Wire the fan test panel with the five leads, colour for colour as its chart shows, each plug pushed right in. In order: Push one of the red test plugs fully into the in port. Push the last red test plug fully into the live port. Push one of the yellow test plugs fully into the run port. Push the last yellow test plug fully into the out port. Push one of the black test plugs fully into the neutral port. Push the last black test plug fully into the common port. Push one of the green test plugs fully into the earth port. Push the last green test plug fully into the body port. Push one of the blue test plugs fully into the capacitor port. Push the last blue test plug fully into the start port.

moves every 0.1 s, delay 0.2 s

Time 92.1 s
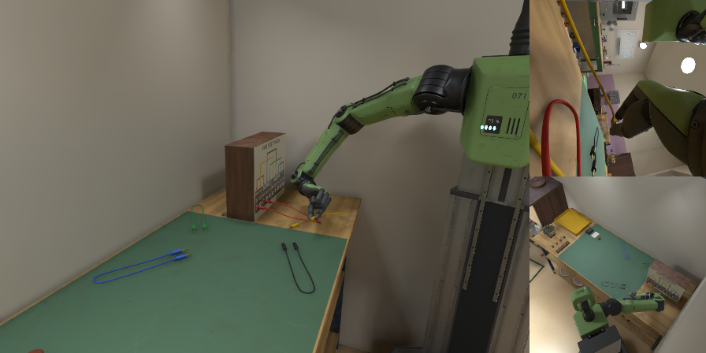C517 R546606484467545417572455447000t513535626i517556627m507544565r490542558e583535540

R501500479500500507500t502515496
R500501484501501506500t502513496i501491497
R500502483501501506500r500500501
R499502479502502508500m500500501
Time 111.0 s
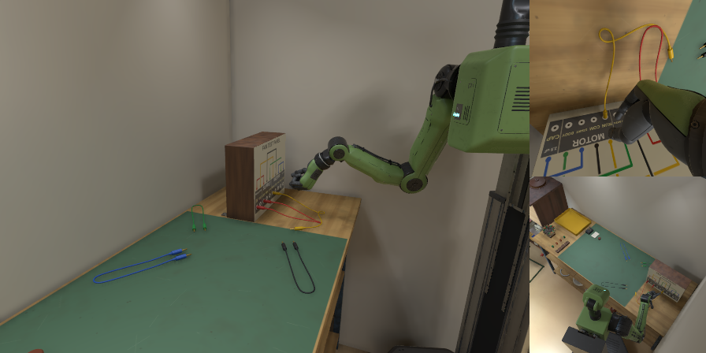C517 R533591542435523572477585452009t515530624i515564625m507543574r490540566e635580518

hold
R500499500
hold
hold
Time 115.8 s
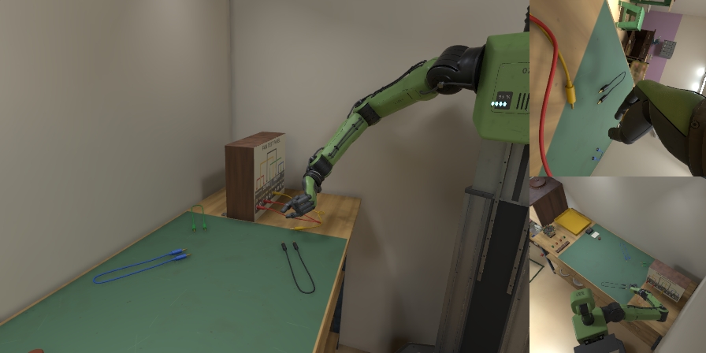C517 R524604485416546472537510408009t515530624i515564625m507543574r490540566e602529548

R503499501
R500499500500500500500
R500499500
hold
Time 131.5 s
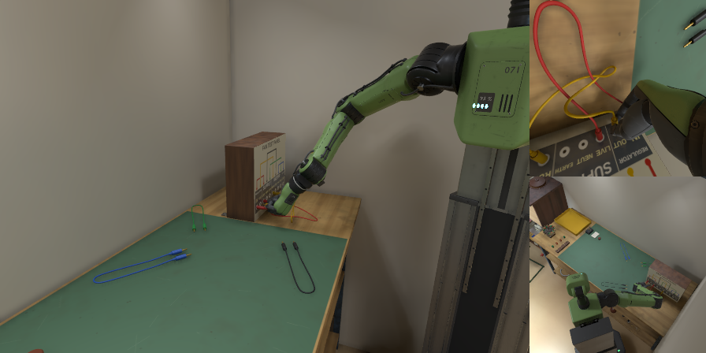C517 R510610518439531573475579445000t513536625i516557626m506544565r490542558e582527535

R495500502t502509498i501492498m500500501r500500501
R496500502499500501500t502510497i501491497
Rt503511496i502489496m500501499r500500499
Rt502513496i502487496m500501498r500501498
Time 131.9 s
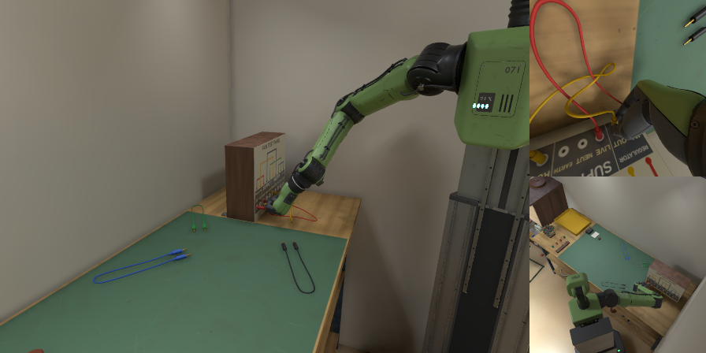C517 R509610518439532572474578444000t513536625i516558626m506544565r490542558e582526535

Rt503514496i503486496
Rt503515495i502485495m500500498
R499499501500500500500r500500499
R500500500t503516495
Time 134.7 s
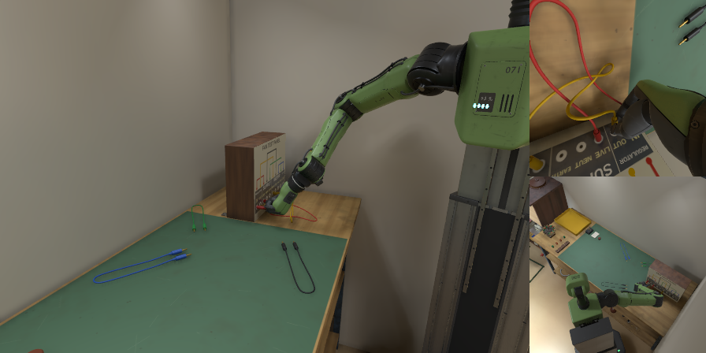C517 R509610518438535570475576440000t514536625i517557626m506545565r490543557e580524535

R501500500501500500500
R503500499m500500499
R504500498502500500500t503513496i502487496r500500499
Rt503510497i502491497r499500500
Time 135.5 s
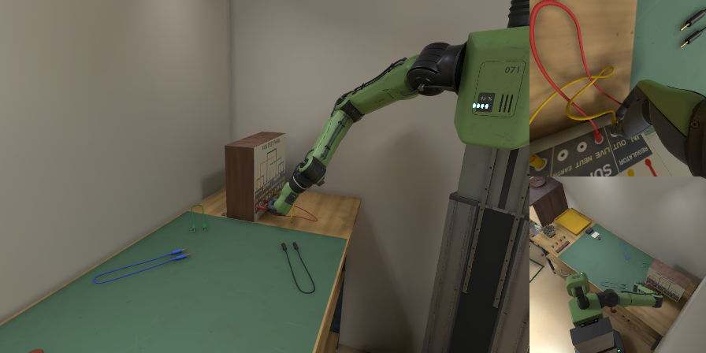C517 R510610517439534571475577442000t513537625i517557627m506545563r490543556e581525535

R501500500505500500500
R501499501509499499500
R501499501512499497500
R500499500512499497500
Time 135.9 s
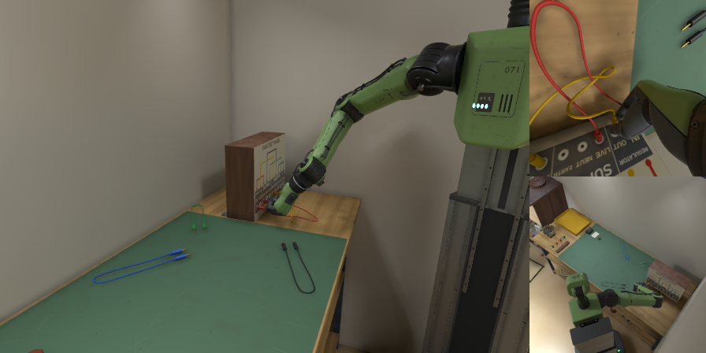C517 R510611518439532572475579443000t513537625i516558627m506544565r490542558e582526535

R499499500507499498500
R498499501
hold
R498500501501500500500m500500501r500500501
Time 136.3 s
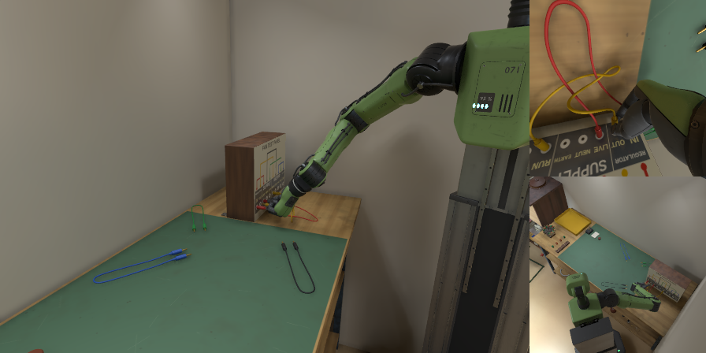C517 R510610518439524575479587455000t513537625i516558627m506544565r490542558e586534532

R497500501503500499500
R496500501505500498500
R496500501505500498500t503511497i502488496
R496500501504500499500t503513497i502487496m500500499r500500499
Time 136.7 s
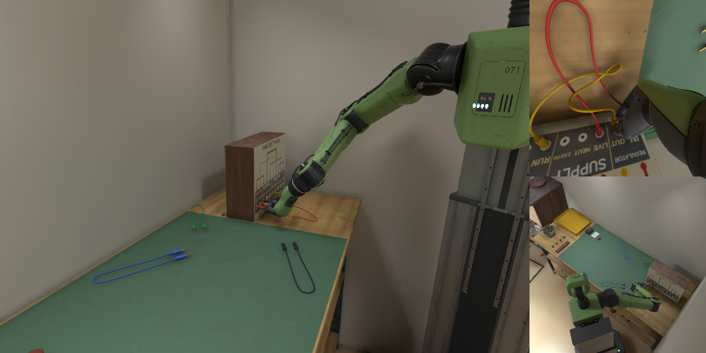C517 R510610518438523575480588457000t513537625i516558627m506544566r490542559e586537531

Rt502514496i502486495m500501498r500501498
Rt502515495i502485495
Rt503517494i503483494r500501498
Rm500500499
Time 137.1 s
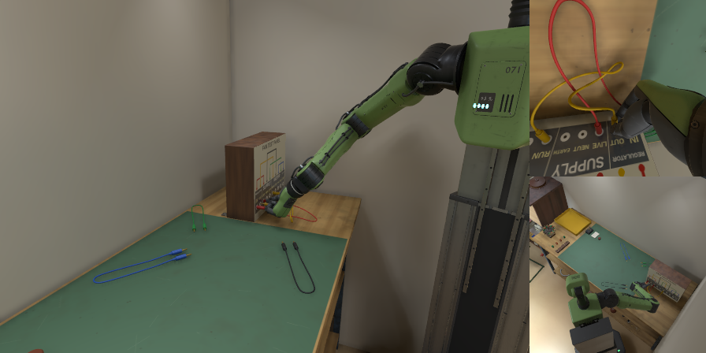C517 R509610518439521576482590461000t514537625i516557627m506544565r490542558e587539530

hold
hold
R499500500498501501500
R501500500497501502500
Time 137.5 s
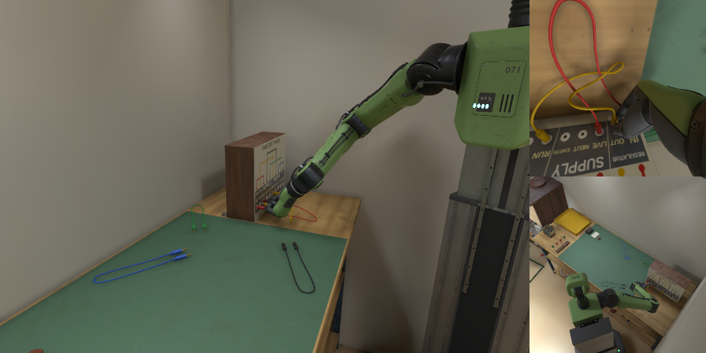C517 R509610518439521576482590461000t514537625i516557627m506545564r490543556e587539530

R503500499495500502500
R503499499495500502500
R503499499
Rt503513496i502487495m500500499
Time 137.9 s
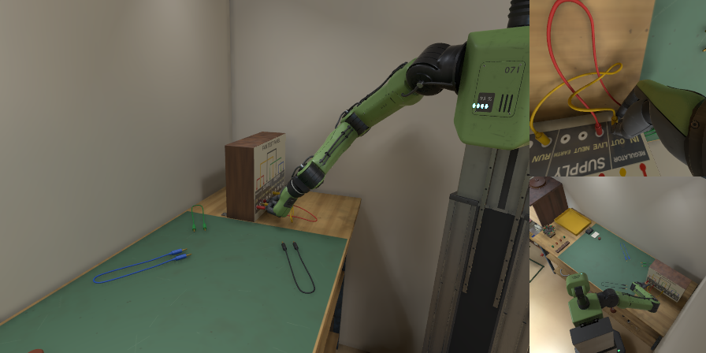C517 R510610518439522576480589458000t513537625i516558627m506545563r490543556e586536531

Rt502509498i501490497m500499500
Rm500499501r500499502
R500500500499500500500m500499502
R500500499494499502500t502510497m500500502r500499502
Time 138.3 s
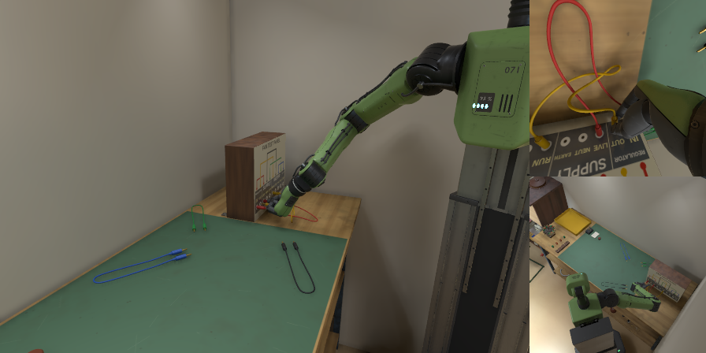C517 R510610518439524575479587456000t513537625i516558627m506545563r490543556e586535532

R499500499491499503500
R499500499492499502500
R499500500496500501500
R499500500
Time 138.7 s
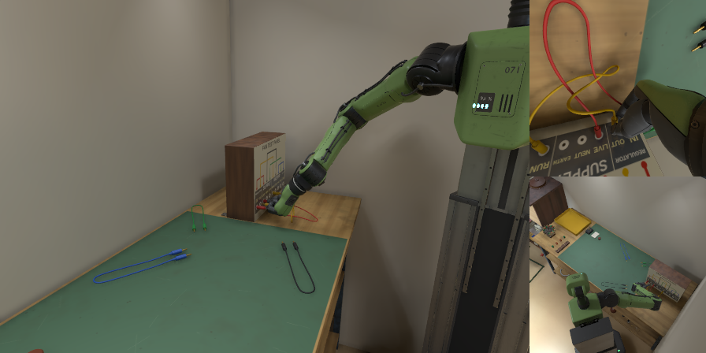C517 R510610518437528573478583448000t513537625i516558627m506544565r490542558e583529534

R498500500
R498499500499500501500
R497499501498500501500
R497500501
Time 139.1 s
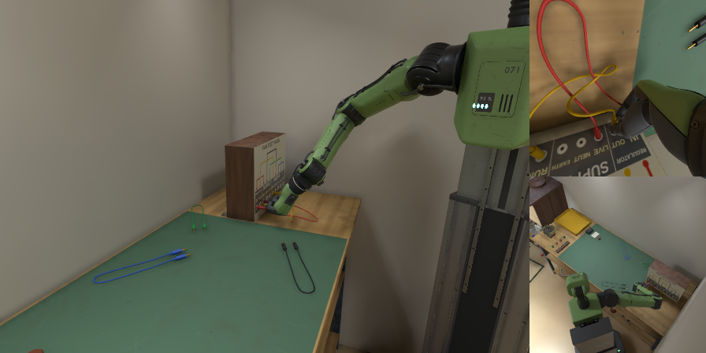C517 R509610518437530572477581447000t513537625i516558627m506544565r490542558e583528534

R497500502499500500500t502511497i501488497
Rt502512496i502487496
Rt502514496i502486495m500500499r500500499
R498501502500500500500t502515495i503484494m500500498r500501499
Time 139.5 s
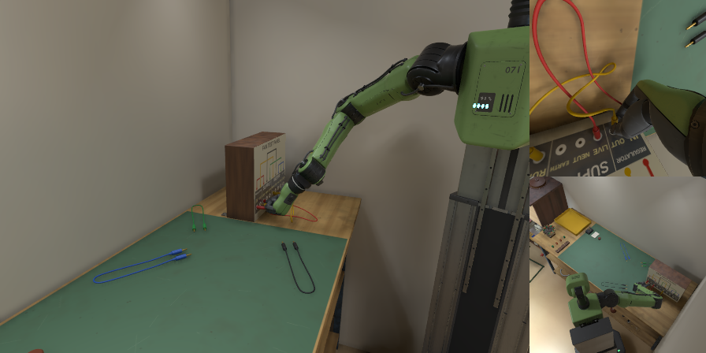C517 R509610518437531571476580445000t514537625i516558627m506544566r490542558e582527535

Rt502517495i503484494r500501498
R498500501t502518494i503483494m500500498
R500500500501500500500
R502500500
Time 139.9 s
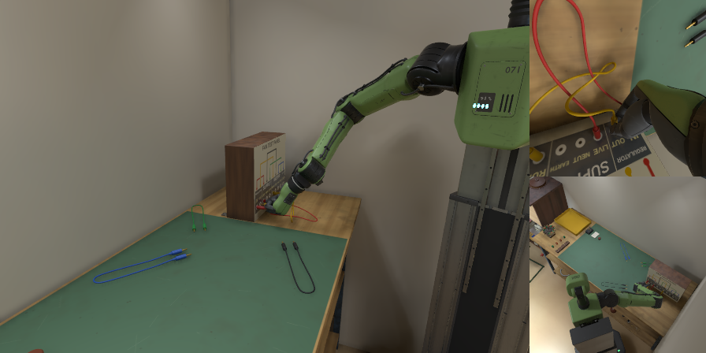C517 R509610518437531571477580444000t514536625i516557627m506545564r490543557e582527535

R503501499502500499500
R504501498503500499500t502514496i502486496
R504500498t502511497i501489497
Rm500500501r500499501
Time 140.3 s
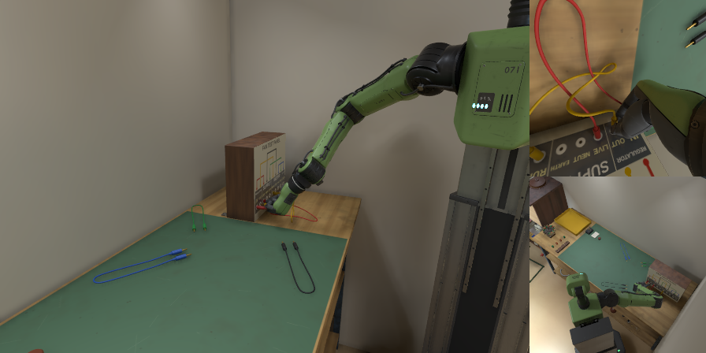C517 R509610518437530572477581446000t513537625i516557627m506545563r490543556e583528534

Rm500500502r500499502
hold
R500500500501500500500
R500501501506500499500
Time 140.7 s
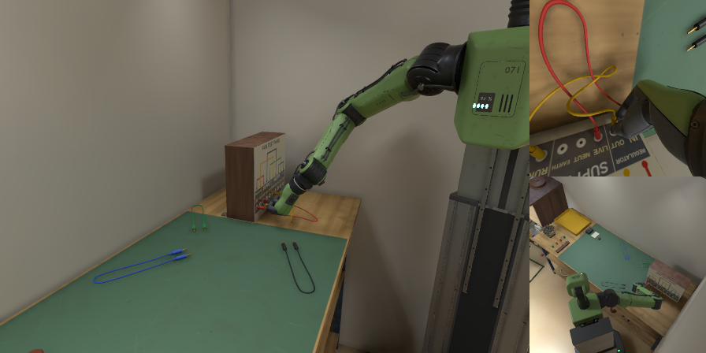C517 R510610517437529572478582447000t513537625i516558627m506545564r490542557e583529534

R501502502510500497500
R500501502
R499500502503500499500
R498500501
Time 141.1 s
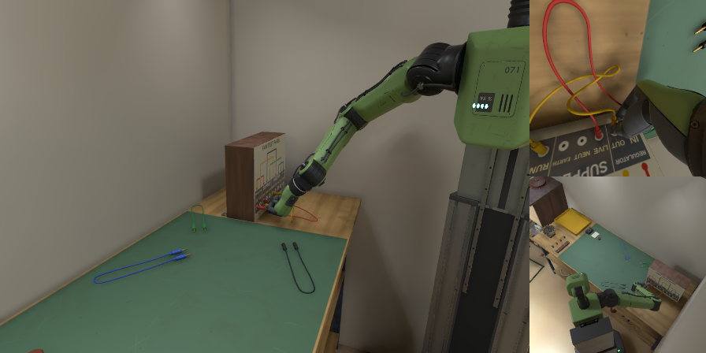C517 R510610518438526574479586453000t513537625i516558627m506545565r490542558e586533533

R498500500
R497500501
R497500502
R496500501500500501500i502488496m500499501r500500501
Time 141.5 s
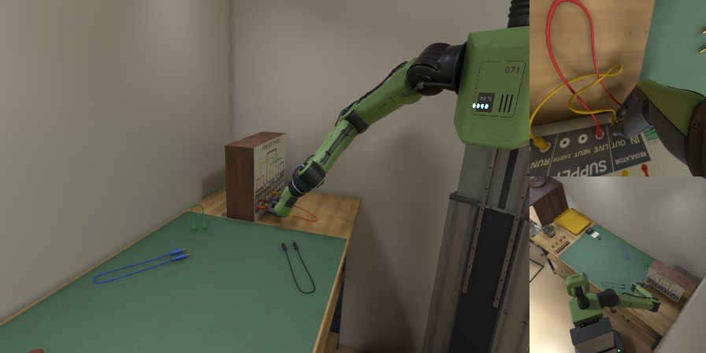C517 R510611518438524575480587455000t513537625i516558627m506545565r490542558e586535532

R496500501t502513496i502486495
Rt502514496i502485495m500500499r500500499
Rt503516495i503484495m500501498r500501498
R497500501t503517494i503483494
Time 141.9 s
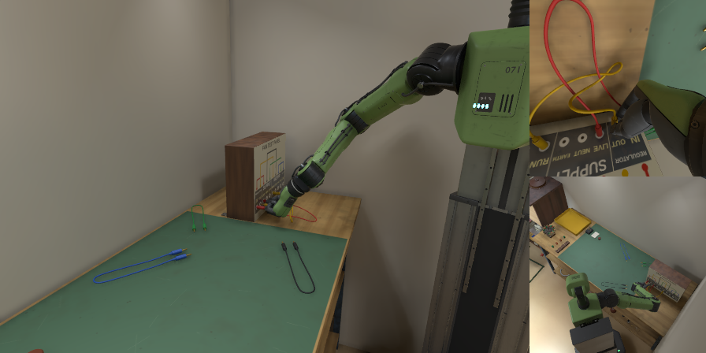C517 R509610519438524575480587455000t514537625i516557627m506544566r490542559e586535532

Rt502518494i503482493m500500498
Rt502518494r500500499
hold
R499500500500500500500i503482494
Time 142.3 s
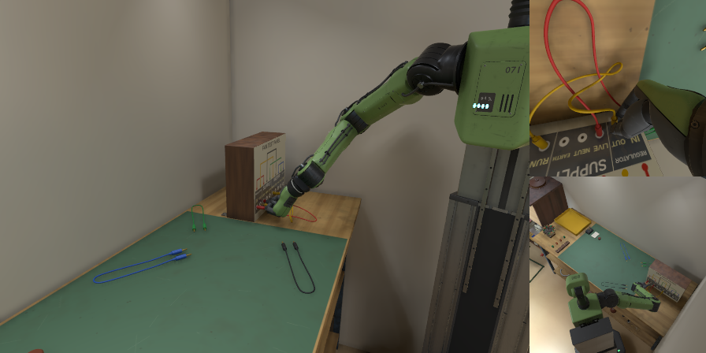C517 R509610519438524575480587455000t514537625i516557627m506545564r490543557e586535532

R501500500
R502500499
R503500498
R503500498
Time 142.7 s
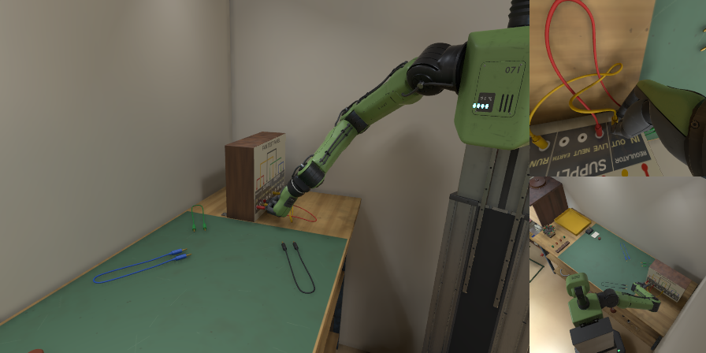C517 R509610519438524574480587455000t513537625i516558627m506545564r490543556e586535532

hold
R501500500500500500500t503514496i503485495
Rt502511497i502489496
Rm500500501r500500501
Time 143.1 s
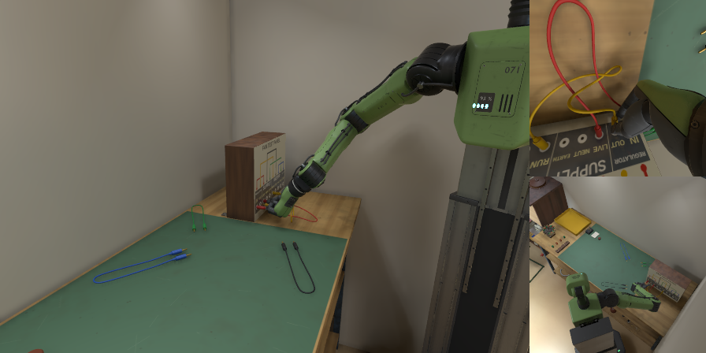C517 R510610518438524574480587455000t513537625i516558627m506545563r490543556e586535532

R500501498t502511497i501489497m500500502r500499502
R499502497499500500500
hold
hold
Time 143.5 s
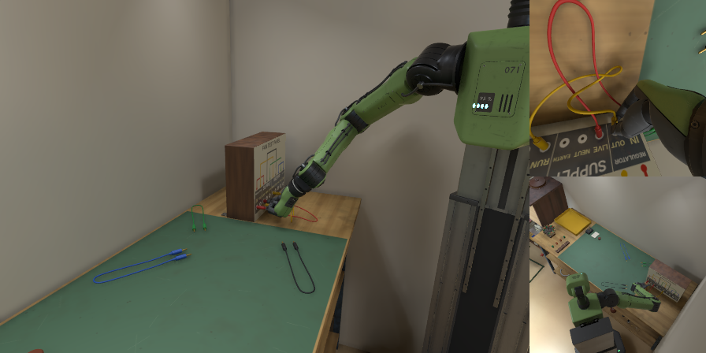C517 R510611518438524574480587455000t513537625i516558627m506545564r490543557e586535532

R499500500
R498500500
R497500501
R497500501
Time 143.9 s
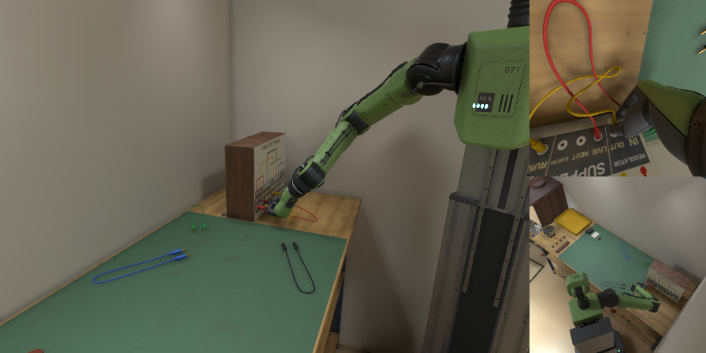C517 R510611517438525574480587455000t513537625i516558627m506545565r490542558e586536532

R497500501501500500500
R497500501502500500500
R497500501502500500500t502513497i502487496
Rt502514496i502486495
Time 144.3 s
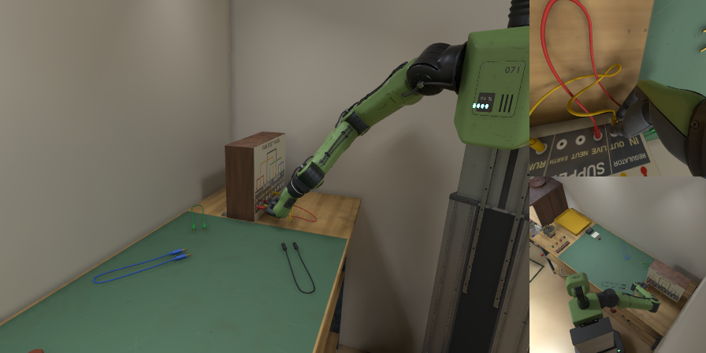C517 R509611518438524574480587456000t514537625i516558627m506545565r490542558e586537531

Rt502515495i502484495m500500499r500501499
Rt503517494i503484494m500500498
R498500501500500500500t502519494i503482494r500501498
R500500500499500500500
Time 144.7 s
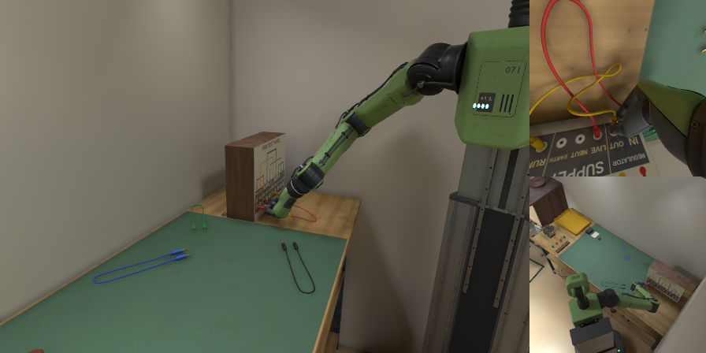C517 R509611518438523575481588456000t514537626i516557627m506545565r490542557e587537531

R502500500498500501500
R503500500498500500500t503518494i503481493
R504500499t503514496i503485495m500500499
R503499498t503511497i502488497m501500500r500500501
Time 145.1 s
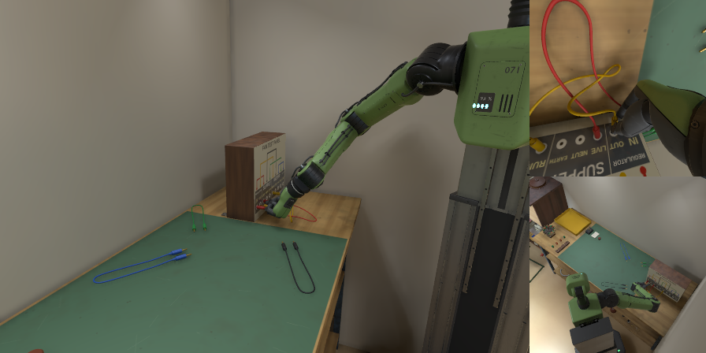C517 R509611518437524574480587455000t513537626i516558627m506545563r490543556e586536531

Rm500500501
Rm500499502r500499502
Rm500499502
hold
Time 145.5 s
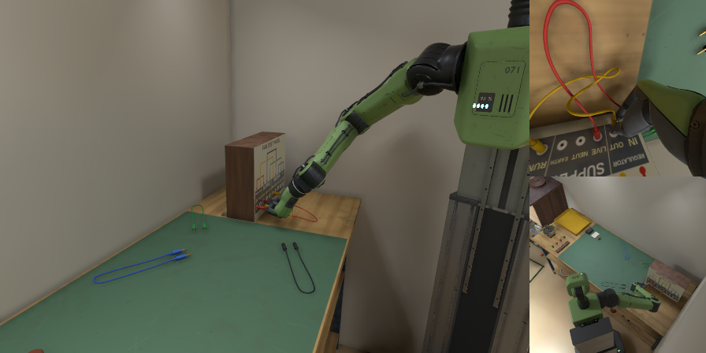C517 R510611517437525574480587454000t513537626i516558627m507545564r490543557e586536532

R501497502502500500500
R501495503503500500500
R501495503
R500498501
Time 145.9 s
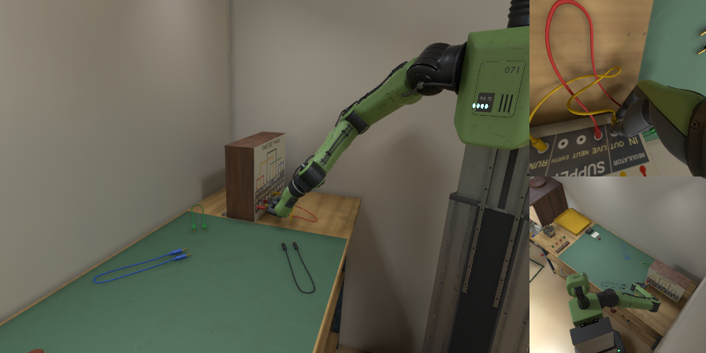C517 R510610518438524574481587456000t514537626i516558627m507544565r490542558e586535532

R499499500
R498500500
R498500501
R497500501t502513496i502487496m500500501r500500501
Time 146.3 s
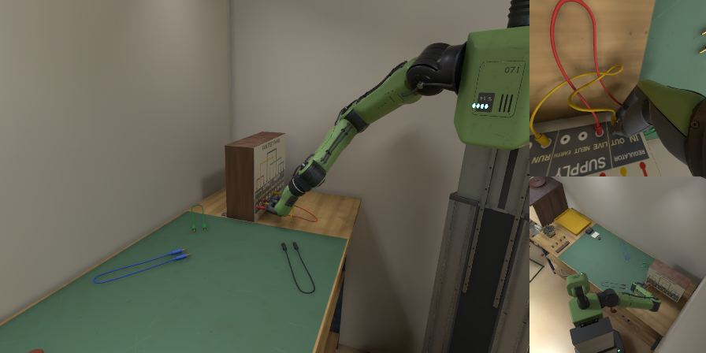C517 R510609518438523575481588457000t514537626i516558627m507544565r490542558e586534532

R496500502498499501500t502514496i502486496m500501500
R496500502497499502500t502515495i502485495m500501499r500500499
R497499501497500501500t502517495i502483495m500500498r500501498
Rt503518494i503482494m500500498
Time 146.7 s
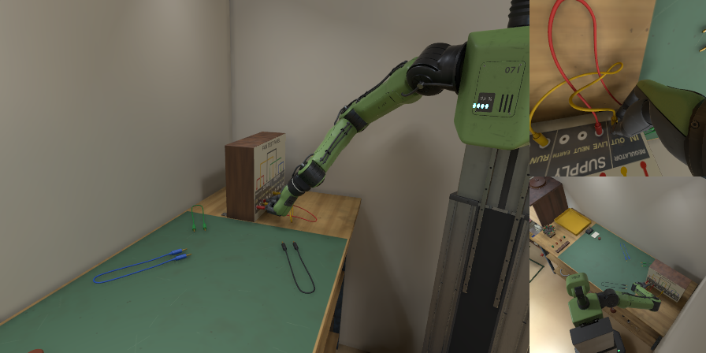C517 R509610519437524574480587455000t514537626i516557627m506545566r490542559e585534533

Rt503519494i503481493m500500498
Rm500500498r500500499
R498500501
R500500501502501499500
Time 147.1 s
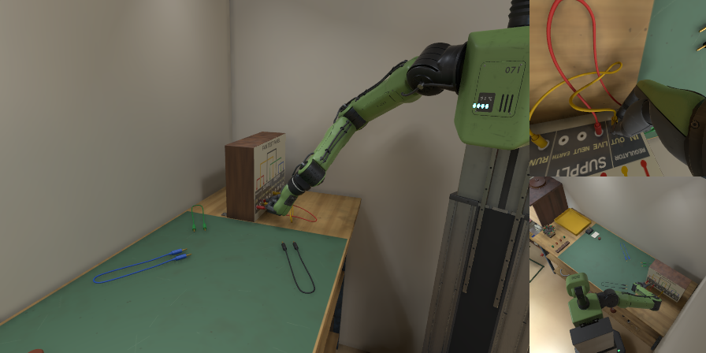C517 R509609518436525573480586454000t514537626i516557627m506545564r490543557e584532533

R502501500503501499500
R503501499503500499500
R503500498501500499500
R503499499t503515495i503485495
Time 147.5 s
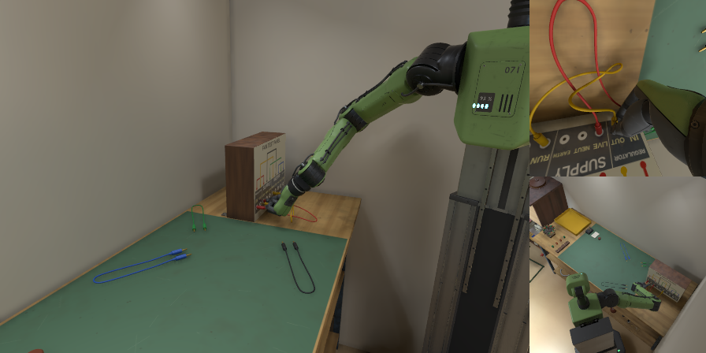C517 R510610518437523574481588456000t513537626i516557627m506545563r490543556e585534533

Rt502512497i502488497
Rm500499501r500500501
Rm500499502r500499502
hold
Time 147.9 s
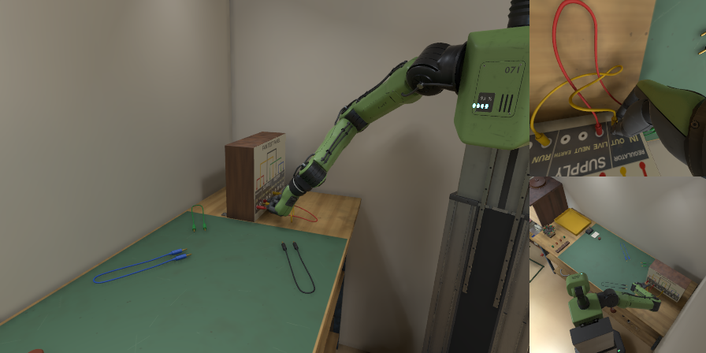C517 R510609518437523574481588456000t513537626i516558627m506545563r490543556e585534533

hold
R500500500501499500500
R500501501501499499500
hold
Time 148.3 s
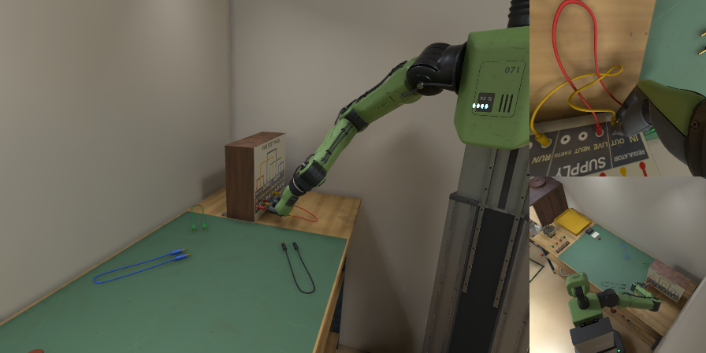C517 R510609518437523574481588457000t513536626i516557627m506544565r490542558e586534533

R499500501
R497500501
R496500501500500500500
R497500501
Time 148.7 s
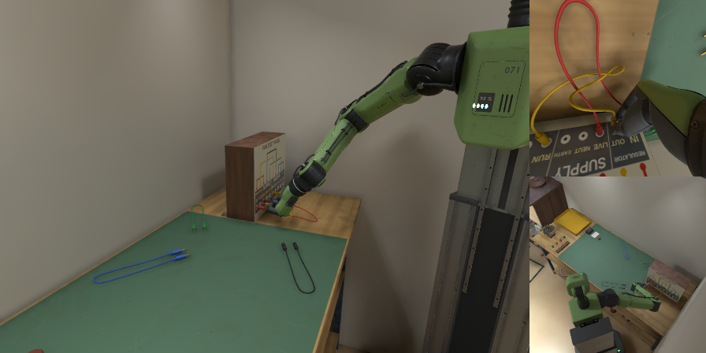C517 R510610519437523574482589457000t513536626i516557627m506544565r490542558e586534533

R497500502500500500500t503513496i502487496m500500501r500500501
Rt503515496i502486496
Rt502516495i502485495m500501499r500501499
Rt503517495i503483495m500501498
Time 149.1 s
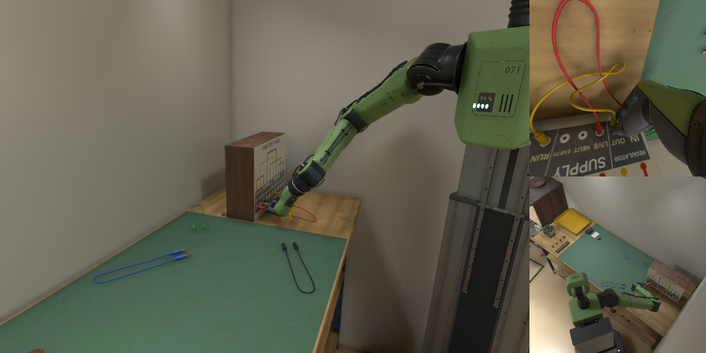C517 R509610519436523574482589457000t514537626i516557627m506544566r490542558e586534532

Rt503518494i503482494r500501498
Rt503520493i503481493m500500498
R500500500
R501500499r500500499
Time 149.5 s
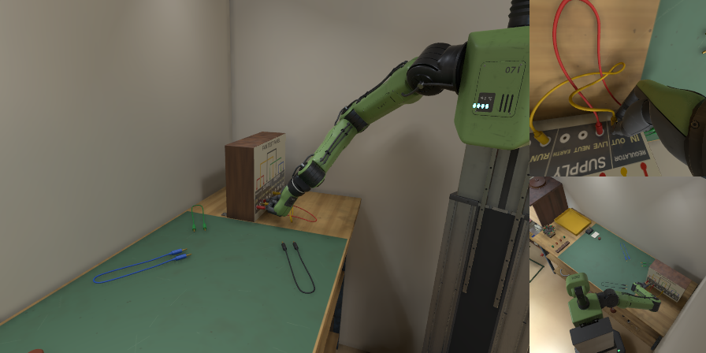C517 R509610519436523574482589457000t513537626i516557627m506545564r490543557e586534532

R503499498
R504499498
hold
Rt503515495i503485495
